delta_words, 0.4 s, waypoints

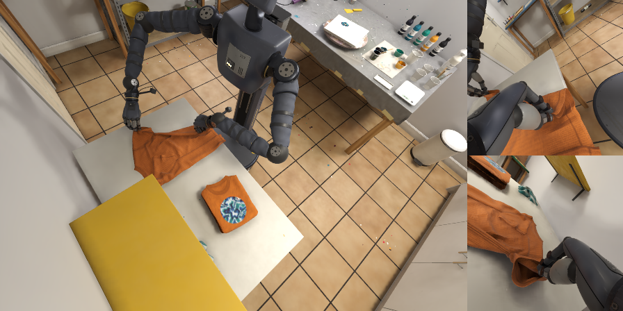R -369 975 619, -2 94 -34, 14 -33 -93, 0, tips 15 43 125, 22 48 125, 6 52 127, -13 47 122, -28 49 110. L -34 1002 666, 0 100 0, 77 0 -64, 0, tips 15 -40 125, 22 -51 126, 6 -49 126, -13 -47 122, -28 -49 109. Base. Camera 1040, 12 89 45, 99 -13 0

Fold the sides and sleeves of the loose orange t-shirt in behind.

R right 32 up 38 near 33 tipaway 6 ccw 2t506540477i496479489m499485491r500500500l500500500 L right 8 up 3 away 5 ccw 5t506458476i496524488m500513493r500500500l500500500 B500500500
